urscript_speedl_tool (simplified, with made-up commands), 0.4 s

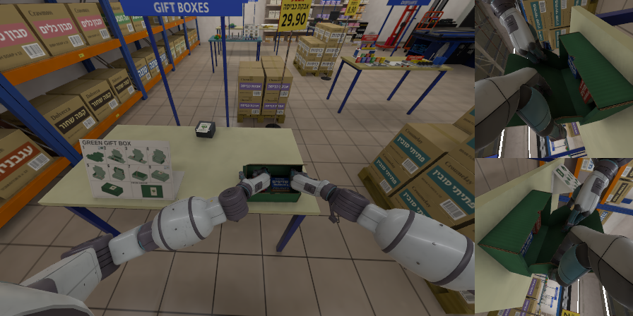R 276 568 470, 13 39 91, -98 -7 17, 0, tips 20 39 153, 26 57 152, 9 56 79. L 75 565 474, -13 39 91, -98 8 -18, 61, tips 21 -2 153, 21 -113 154, 8 -54 93. Base. Head 8 45. Camera 1498, 0 71 71, 100 0 0

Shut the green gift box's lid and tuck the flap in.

right: speedl(in_tool([0.000, 0.000, 0.000, 0.00, 0.00, 0.00]), a=5)
right: rq_move(255)
right: set_thumb([0.004, 0.000, 0.001])
right: set_index([0.000, 0.000, 0.000])
right: set_middle([0.000, 0.000, 0.000])
left: speedl(in_tool([0.000, 0.000, -0.143, 0.00, 0.00, 0.00]), a=5)
left: rq_move(124)
left: set_thumb([0.000, 0.000, 0.000])
left: set_index([0.000, 0.000, 0.000])
left: set_middle([0.000, 0.000, 0.000])
set_base([0.000, 0.000, 0.000])
set_head([0.00, 0.00])
